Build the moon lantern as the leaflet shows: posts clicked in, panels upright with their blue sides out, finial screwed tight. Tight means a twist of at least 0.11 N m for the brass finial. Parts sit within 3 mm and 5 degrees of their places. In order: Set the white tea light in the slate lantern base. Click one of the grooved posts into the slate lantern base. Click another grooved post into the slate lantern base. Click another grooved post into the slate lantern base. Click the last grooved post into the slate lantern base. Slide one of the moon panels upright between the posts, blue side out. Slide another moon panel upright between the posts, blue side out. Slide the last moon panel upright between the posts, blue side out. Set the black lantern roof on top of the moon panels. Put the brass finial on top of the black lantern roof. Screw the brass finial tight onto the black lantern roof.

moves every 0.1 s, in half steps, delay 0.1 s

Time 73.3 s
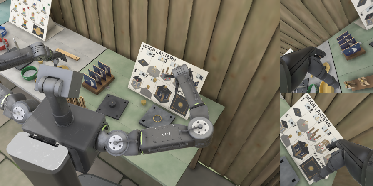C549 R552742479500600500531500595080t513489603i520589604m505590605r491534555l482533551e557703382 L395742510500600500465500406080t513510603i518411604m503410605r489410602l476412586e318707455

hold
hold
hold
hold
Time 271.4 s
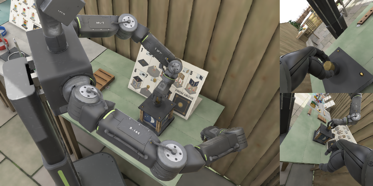C549 R572737392500600501456499590018t512517605i513561605m505536562r492533555l482533550e522672341 L526753462500600501555499584028t513483604i520442606m506441605r492466548l482466543e483672508

L497498503498362499500t500503500i500494500m500496500r500500502l501500501
L498496499498358499500t500501500m500496500r500500503l500500503
L497496497496370499500m499497499r500501503
L497494497496402499500r500499504l500501504
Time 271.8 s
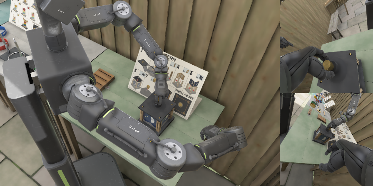C549 R572737392500600501456499590018t512517605i513561605m505536562r492533555l482533550e522672341 L526753463499600502478498598036t513485605i520437606m506436605r492467551l482467546e478663521

L496494499496434499500m500501500r500500504
L497496501498454499500l501500503
L496498501498462499500
L496498501498464499500
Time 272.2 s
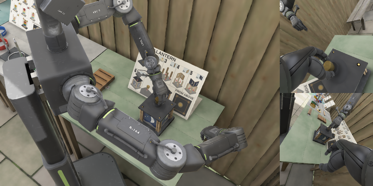C549 R572737392500600501456499590018t512517605i513561605m505536562r492533555l482533550e522672341 L526753462499600500446500584035t513485605i520436606m505437605r492467555l482467549e480653518

L497498501498466499500l500500501e513472473
L497498501501466498500e508480482
L498498499500446500500e508488484
L499498502500412500500e506498489
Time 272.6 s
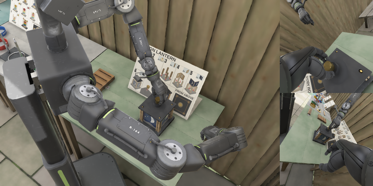C549 R572737392500600501456499590018t512517605i513561605m505536562r492533555l482533550e522672341 L526752462500600498428501570035t513485605i520436606m506437605r492467555l482467550e482649514

L499500504500382500500e501530503
L494502504502368501500e496572518
L492502504501362503500e485618526
L492500506501360503500e490630503
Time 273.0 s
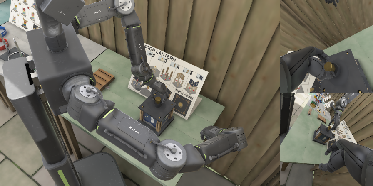C549 R572737392500600501456499590018t512517605i513561605m505536562r492533555l482533550e522673341 L527752462501600499400501504035t513485605i520436606m506437605r492467555l482467550e481658516

L492500506501358503500t500495500i499506500m500505500e507604467
L493502502501360503500e538536414
L496500499500384500500t500495500i500506500m500505500e550480397
L499496497501430498500t500496500i500504500m500505500
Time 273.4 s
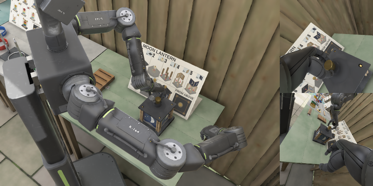C549 R572737392500600501456499590018t512517605i513561605m505536562r492533555l482533550e522672341 L525753463499600499427498432027t513481605i520441606m506442605r492467555l482467550e485668506

L501496498501494496500t500501500i500501500m500505500
L497496501501560498500t501496499i499504499m500502499
L497498503501606498500t502491498i499505499m500503498r500499498l500500498e469490572
L496496501500630500500t501487497i499506498m500504498r500500497
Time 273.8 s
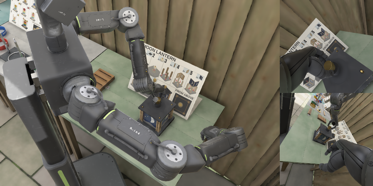C549 R572737392500600501456499590018t512517605i513561605m505536562r492533555l482533550e522672341 L526753463500600500416500446025t514481605i520443606m506443605r492466555l482467550e485663507

L497498501501638498500t500487497l501500498
L498498499499640497500t499488497i500506498r500500498l501500498
L496496499498640499500r500500498e479446537
L496496501498640499500r500500498l500500498
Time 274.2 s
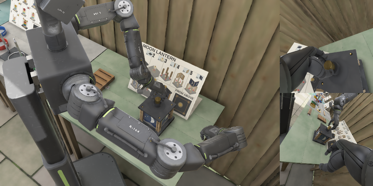C549 R572737392500600501456499590018t512517605i513561605m505536562r492533555l482533550e522672341 L526753462500600500403500524024t513479604i520443605m506443605r492466552l483467547e479658519

L495496503498640499500i499506499m499505498r500500498l500500498
L497496503498640499500
L497496501498640499500r500500498l500499498e526490456
L496496501499642502500e520528467
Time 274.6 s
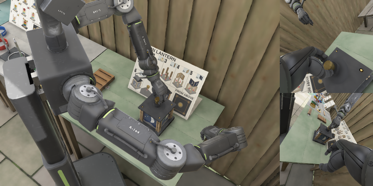C549 R572737392500600501456499590018t512517605i513561605m505536562r492533555l482533550e522672341 L526753462501600499452501587024t512479604i520443606m505443605r492467550l482467545e482651515

Re501502504 L494498504501642503500e515562474
L494498506504640501500r500499499l500499499e514590471
L496500507504638501500e514600454
L497500508504638499500e520598429
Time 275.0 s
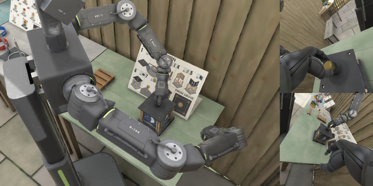C549 R572737392500600501456499590018t512517605i513561605m505536562r492533555l482533550e522672341 L526752461500600499533501594024t512480604i520443605m505444605r492466548l482465543e484663510

L497500509504612501500t500494499i500503499m500502499e516578427
L496498507504570501500t499500500i500501500m500501500r500501500e511550449
L496498505502532501500t500501500i500499500m500499500
Lt500502500i500499500m500498500
